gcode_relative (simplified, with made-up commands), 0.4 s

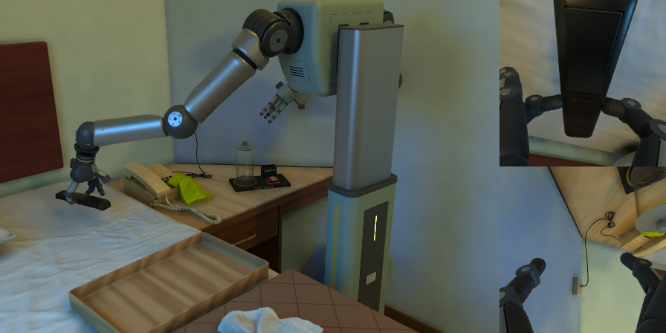R 573 -211 287, 56 36 -75, -60 80 -6, 92, tips 0 -56 145, 23 102 129, 0 54 147, -23 101 131. L 517 665 138, 27 11 -96, -44 90 -2, 39, tips 0 29 129, 23 -83 144, 0 -28 131, -23 -80 144. Base. Camera -1055 1197 809, 74 -59 -34, -62 -78 -1

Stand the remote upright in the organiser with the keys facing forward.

T1 G91 G1 X0.5 Y8.1 Z1.4 A0.9 B0.5 C0.5 S92.5
T2 G91 G1 X0.0 Y0.0 Z0.0 A0.0 B0.0 C0.0 S23.9
